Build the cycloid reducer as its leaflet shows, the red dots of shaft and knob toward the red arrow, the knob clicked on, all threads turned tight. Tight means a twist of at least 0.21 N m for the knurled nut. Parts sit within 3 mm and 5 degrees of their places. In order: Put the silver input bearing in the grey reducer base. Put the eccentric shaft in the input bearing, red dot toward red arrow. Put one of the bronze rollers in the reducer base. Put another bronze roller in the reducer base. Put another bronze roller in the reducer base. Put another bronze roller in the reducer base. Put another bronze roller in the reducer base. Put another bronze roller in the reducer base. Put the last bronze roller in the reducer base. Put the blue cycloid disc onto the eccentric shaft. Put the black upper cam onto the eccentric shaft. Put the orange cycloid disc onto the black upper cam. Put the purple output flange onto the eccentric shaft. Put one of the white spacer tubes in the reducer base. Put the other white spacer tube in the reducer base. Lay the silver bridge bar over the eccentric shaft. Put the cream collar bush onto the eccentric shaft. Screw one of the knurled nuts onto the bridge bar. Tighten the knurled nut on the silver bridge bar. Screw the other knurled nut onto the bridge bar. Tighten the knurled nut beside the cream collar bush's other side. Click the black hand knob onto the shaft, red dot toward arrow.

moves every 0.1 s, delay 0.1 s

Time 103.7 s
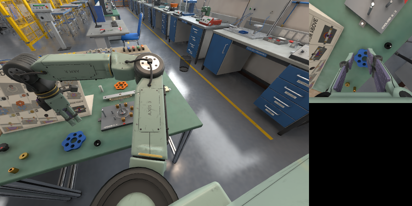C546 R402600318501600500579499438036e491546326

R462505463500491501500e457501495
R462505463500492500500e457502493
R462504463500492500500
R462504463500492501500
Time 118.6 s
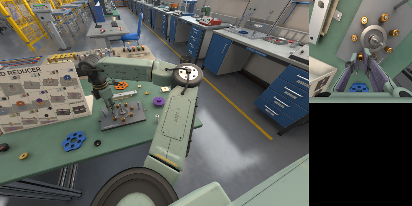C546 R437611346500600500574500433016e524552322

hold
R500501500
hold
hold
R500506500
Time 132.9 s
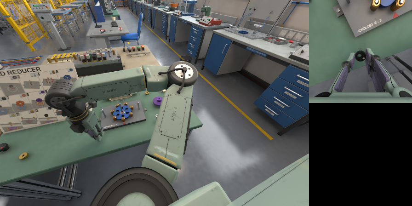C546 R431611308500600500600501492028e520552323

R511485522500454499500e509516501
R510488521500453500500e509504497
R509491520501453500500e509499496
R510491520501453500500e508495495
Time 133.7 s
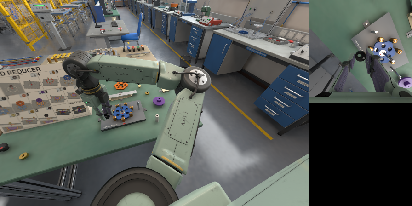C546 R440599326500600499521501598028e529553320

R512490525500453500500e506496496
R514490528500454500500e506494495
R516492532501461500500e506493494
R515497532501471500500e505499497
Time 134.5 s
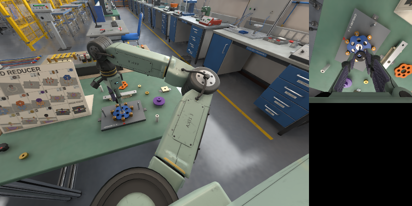C546 R451596347500600500430500571028e534553317

R500500500
hold
R500501500
R500507500
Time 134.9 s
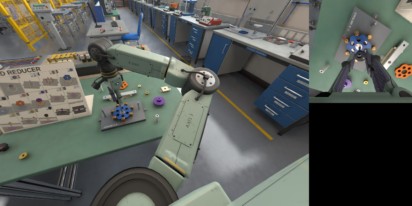C546 R451597348500600500430500571028e534554317

R500514500
R500521500
R500524499
R500524499
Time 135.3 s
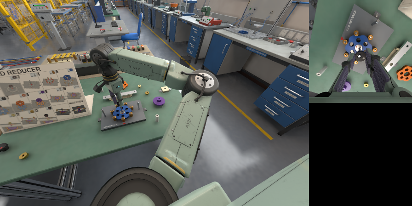C546 R451603348500600500430500571028e535557318

R500522500
R501517500
R500512500
R500505500
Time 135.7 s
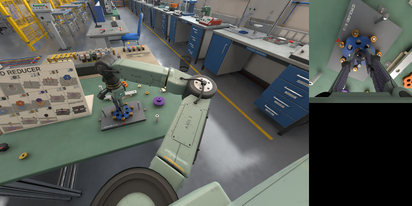C546 R451612347500600500430500571028e536561318

hold
R500500499
hold
R500500500
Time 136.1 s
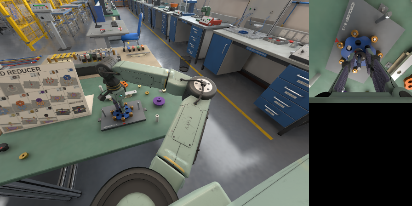C546 R451614347500600500430500571028e536562318

hold
R500501500
R500504500
R500506500500500500511
hold
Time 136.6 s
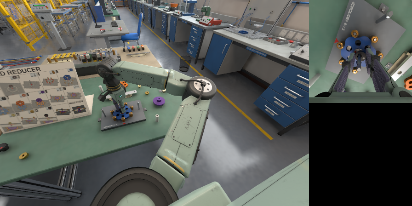C546 R451615347500600500430500571028e536562318

hold
hold
hold
hold
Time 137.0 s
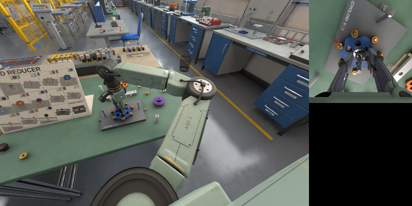C546 R451616347500600500430500571039e536563318

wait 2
R500492500
R500483500
R500473500
R500468500
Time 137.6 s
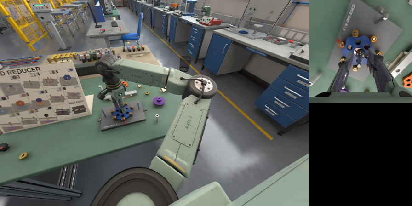C546 R451610347500600500430500571039e536561318

R500468500
R500472500
R500479500
R500486500
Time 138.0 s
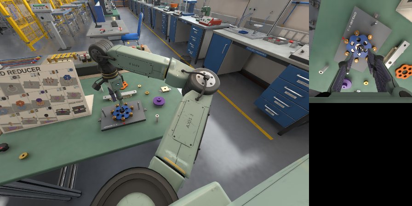C546 R451598347500600500430500571039e534554317

R500493500
hold
hold
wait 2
B505501500
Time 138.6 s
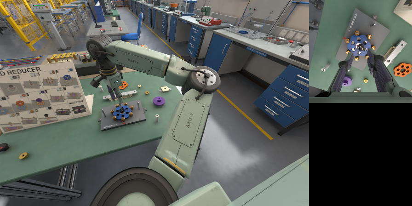C546 R451594347500600500430500571039e534552317

B517504500
B531508500
B542511499
B546512499
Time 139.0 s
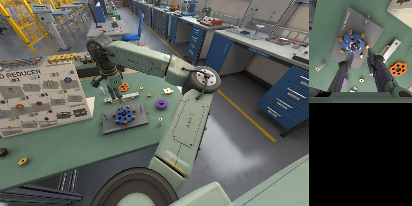C546 R451594347500600500430500571039e535552315

B540510500
B528507500
B512503500
hold
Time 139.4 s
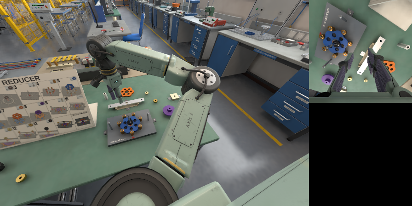C546 R451595347500600500430500571039e535552316

hold
hold
hold
hold
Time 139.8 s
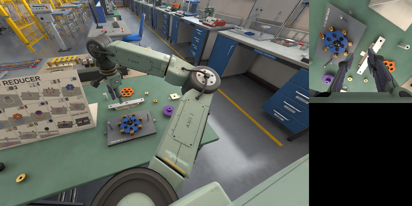C546 R451594347500600500430500571039e534552317

hold
R499503510500500500540
R497507522500499500540
R495512535500494500540
R494514544500489500540
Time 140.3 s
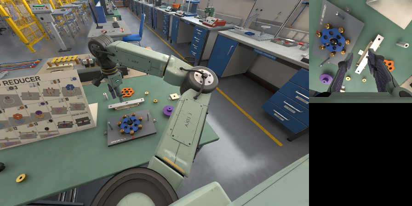C546 R450596352500600500430500571044e532553318

R494515548500484500540
R494517550501480500540
R494518549502479500538
R494521547501480500500
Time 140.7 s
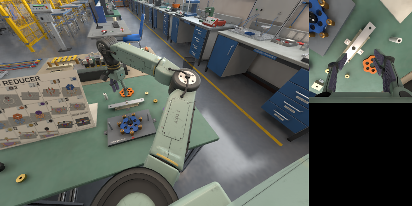C546 R448602373500600499415501553077e522558324

R495525539501485500500
R496529530502491500500
R498526518502495500500
R499518507
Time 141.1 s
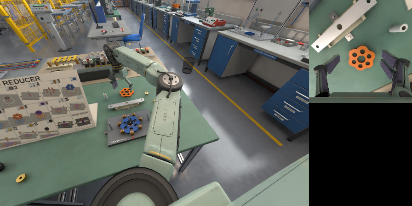C546 R446613390501600499405501532106e510564329

R499509502
hold
R500500500
hold
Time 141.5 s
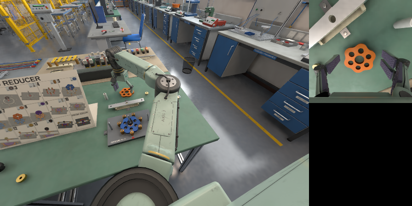C546 R446618392501600500405501531106e510567329

hold
hold
R500500499
hold
R500500499
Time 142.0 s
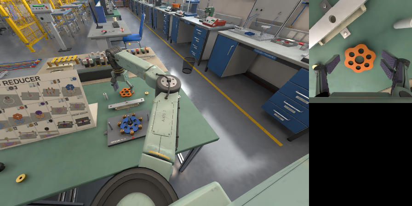C546 R446618391500600500405500531106e510567329

hold
hold
R500507500
R500513500500501501500
R501515500
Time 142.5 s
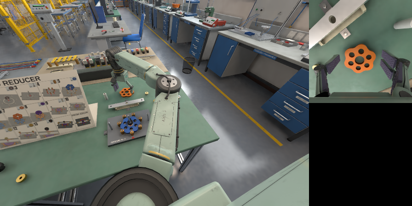C546 R446619391500600500405500531106e510567329

R501511500500500500500
R500506500
hold
hold
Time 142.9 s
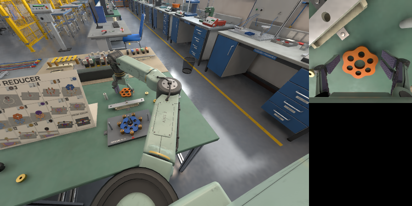C546 R446624391500600500405500531106e511570329

R500500500500500500479
hold
hold
hold
hold
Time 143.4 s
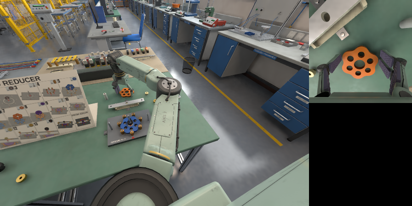C546 R446624391500600500405500531096e511570329

hold
hold
hold
hold
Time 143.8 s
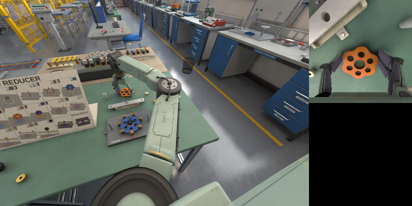C546 R446624391500600500405500531094e511570329

hold
R501490498
R502479495
R504468485500501500500
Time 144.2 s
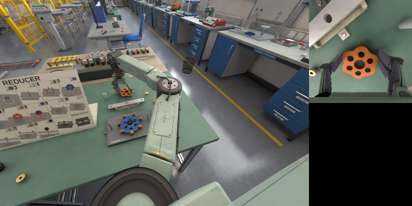C546 R446622391500600500405500531094e512569329

R506464474500503500500
R508467464500504500500
R510473457499505500500
R511479453499507500500
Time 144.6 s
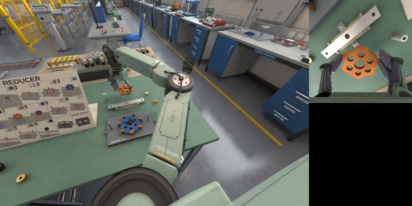C546 R449608378500600501407499536094e520562326

R512483452499508500500e529484484
R512484452499508500500e527477481
R511485452498508500500e524479481
R511486452498508500500
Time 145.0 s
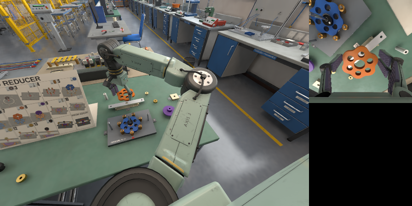C546 R454600357500600502412499547094e533554318

R512485450499507500500
R512487449499506500500
R511492451498505500500
R510506456498504500500
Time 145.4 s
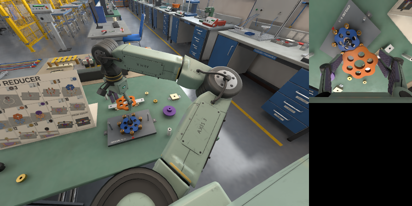C546 R459595335499600501417499555094e543549309

R509521465
R505533478499501500500
R502537492
R499530499
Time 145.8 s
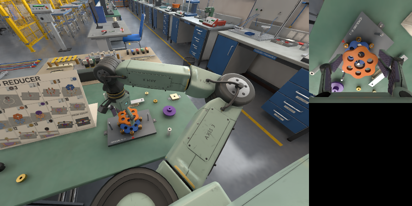C546 R462605323499600500418499558094e550551304

R499519500
R500509500
hold
hold
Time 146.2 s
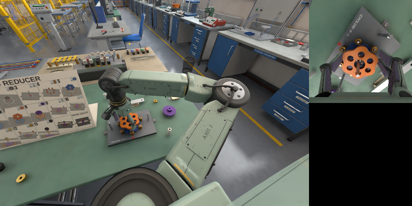C546 R462613323499600500418500558094e551556305

hold
R500501500499500501500
R501502500497500501500
R501503501497500501500
R500503500
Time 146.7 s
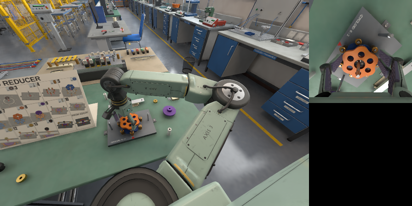C546 R462613323498600497418500558094e551557305

R500503500
R500502500
R500502500
hold
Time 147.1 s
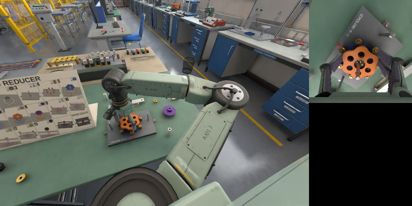C546 R462615323498600496418500558094e552558305

R500500500
R500500500
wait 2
R500502500502500499500
R500505500504500497510
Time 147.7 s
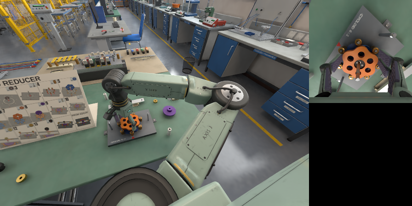C546 R462615323498600497418500558094e552558305

R500504500503500498506
R500502499
hold
hold
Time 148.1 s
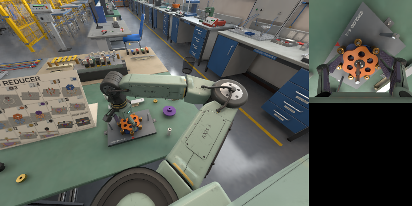C546 R462616323500600500418500558100e551557306

hold
R500490499
R500479499
R500467500
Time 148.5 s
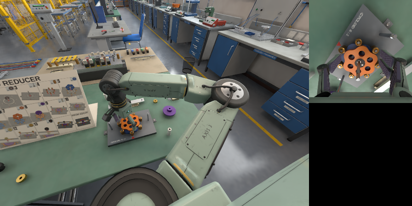C546 R462613323500600500418500558100e551556306

R501458501500500500460
R507454504500500499460
R516458508500500499460
R529469514500500500460
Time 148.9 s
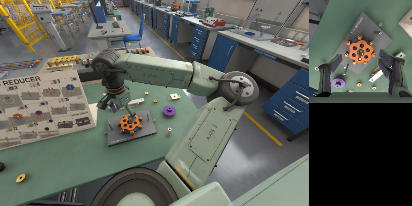C546 R464595324500600501418500558093e550549303

R539482518500500500460
R544493520499500500467e523499472
R545502521e522495469
R545507521e519504475
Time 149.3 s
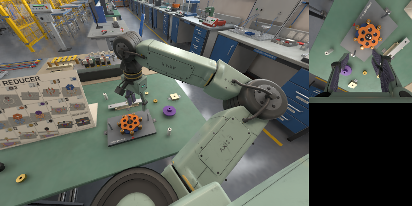C546 R481588331500600500418500558059e559548293

R546510521e518510478
R544512520e514500476
R543512520e512499478
R543513520e511507484
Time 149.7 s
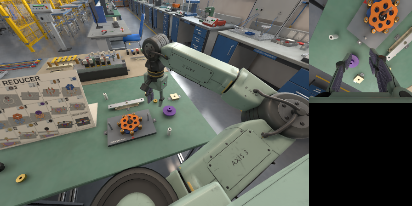C546 R501593340500600500418500558048e566549282

R542518520
R535523516
R524526511
R513523507
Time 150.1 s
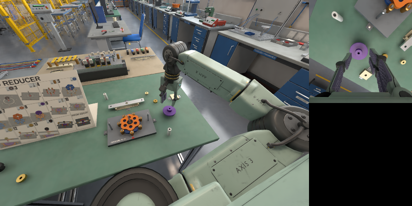C546 R518601348500600500418500558048e571555277

R505516503
R501509501
hold
hold
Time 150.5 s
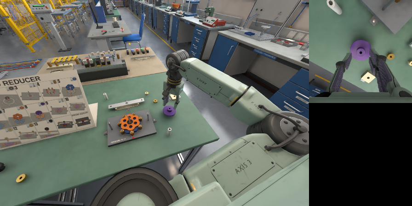C546 R520608349500600500418500558048e572559276

hold
R500509500
R499519500
R499521500
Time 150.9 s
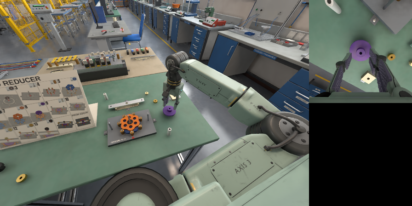C546 R520610349500600500418500558048e572560276

R500517500
R500510500
R500503500
hold
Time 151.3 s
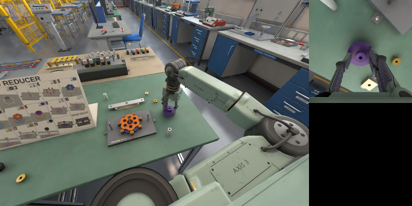C546 R520616349500600500418500558048e573563276

R500500500500500500471
hold
hold
hold
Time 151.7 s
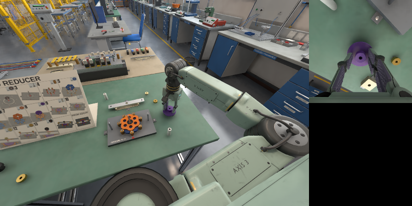C546 R520617349500600500418500558039e573563276

hold
hold
hold
hold
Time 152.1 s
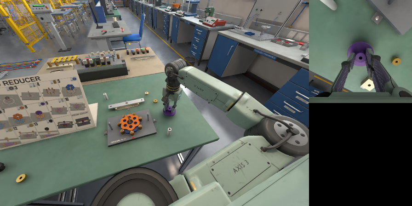C546 R520617349500600500418500558028e573563276

hold
hold
R498489499
R495476498500501500500
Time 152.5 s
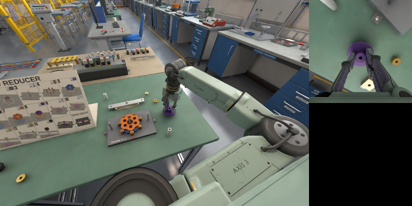C546 R520616349500600500418500558028e573563276

R487466494500503500500
R477461490500506500500
R468465486500509500500
R460470482500512500500
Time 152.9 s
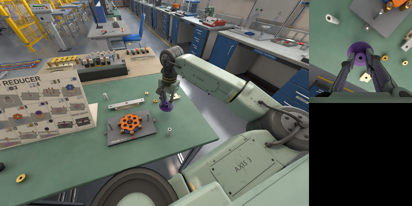C546 R512601346500600500422500563028e571556277

R456477481500514500500
R453482479499515501500
R452486479499515501500
R452488479500514501500
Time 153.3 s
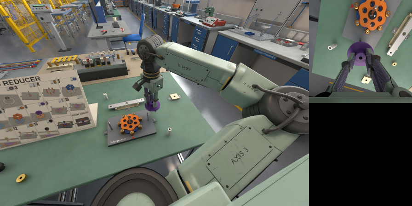C546 R493592337500600500438500578028e565545283

R451489479500513501500e479488522
R453491480500510500500e478494526
R461502483499506500500e481506528
R470513486499504501500e486513525
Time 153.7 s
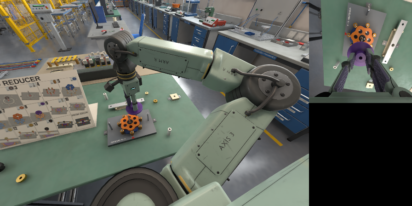C546 R472588328501600501452500588028e555539292

R483519493500502501500
R495517498
R500510500
hold
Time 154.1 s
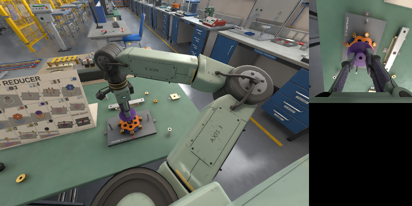C546 R466595326500600500454500589028e551543299

hold
hold
R500502500
R500504500
R500505500
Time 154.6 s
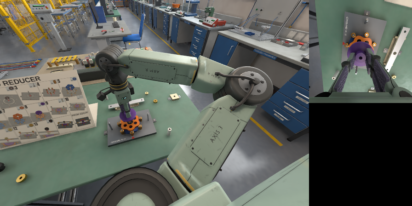C546 R466596326500600500454500589028e552543299

R500505500
hold
hold
hold
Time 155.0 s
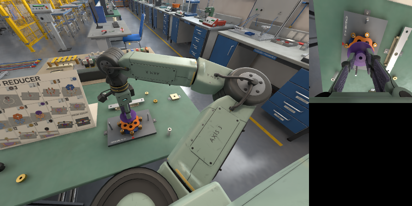C546 R466598326500600500454500589028e552544299

R500506500
R500513500
R500517500
R500518500
